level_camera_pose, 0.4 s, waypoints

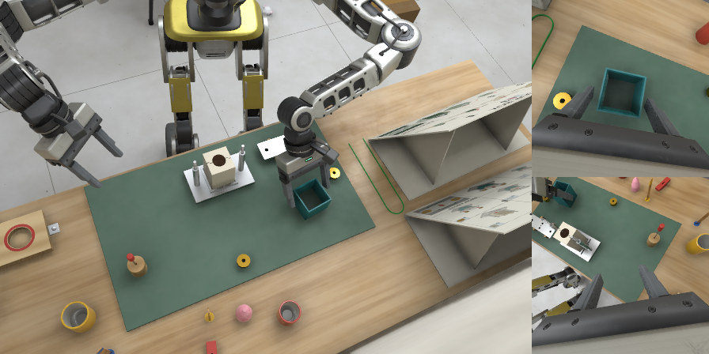R -237 768 396, 48 85 -20, -39 0 -92, 64. L 189 913 428, 27 86 -44, -85 0 -53, 89. Base. Camera 959, 9 89 45, 100 -10 0
R441692349548585480461500408064 L547728357527586456415500447089 B500500500

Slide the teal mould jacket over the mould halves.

L547727357527586456415500447055
